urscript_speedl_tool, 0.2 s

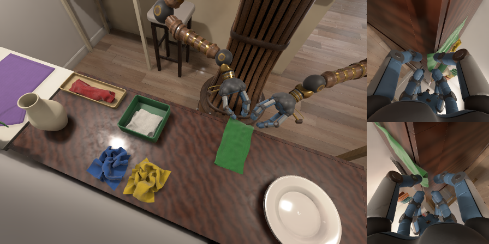R 287 732 432, 29 51 -81, 82 30 48, 46, tips 0 -33 179, 32 0 178, 0 33 178, -33 0 178. L 376 733 397, -76 51 -39, 27 -31 -91, 46, tips 0 32 179, 33 0 179, 0 -33 179, -33 0 179. Base. Camera 745, 2 88 47, 100 -2 0

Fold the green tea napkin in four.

speedl(in_tool([-0.005, -0.008, 0.013, 0.00, 0.00, 0.00]), a=5) # right
rq_move(187) # right
set_thumb([0.000, -0.017, 0.000]) # right
set_index([0.017, 0.000, 0.000]) # right
set_middle([0.000, 0.018, -0.001]) # right
set_ring([-0.016, 0.000, -0.001]) # right
speedl(in_tool([0.000, 0.000, 0.000, 0.00, 0.00, 0.00]), a=5) # left
rq_move(195) # left
set_thumb([0.000, 0.000, 0.000]) # left
set_index([0.000, 0.000, 0.000]) # left
set_middle([0.000, 0.000, 0.000]) # left
set_ring([0.000, 0.000, 0.000]) # left
set_base([0.000, 0.000, 0.00])
